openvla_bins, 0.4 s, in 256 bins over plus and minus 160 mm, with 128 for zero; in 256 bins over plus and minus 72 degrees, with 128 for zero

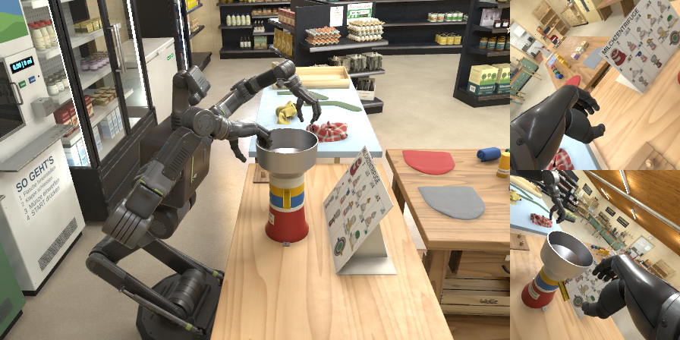R -7 -57 1182, 35 70 62, 73 -62 28, 58, tips 15 10 124, 21 83 125, 4 83 126, -13 84 122, -28 86 109. L 218 -210 1698, 4 88 46, -91 -16 39, 28, tips 15 -25 124, 21 -68 125, 4 -68 125, -13 -68 122, -27 -71 110. Base. Camera 922, -4 -88 -47

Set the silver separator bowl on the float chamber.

125 136 113 128 128 128 154 128 128 128 128 128 128 128 128 128 128 128 128 128 128 128 128 128 128 128 128 128 76 128 128 128 128 128 128 128 128 128 128 128 128 128 128 128 128 128 128
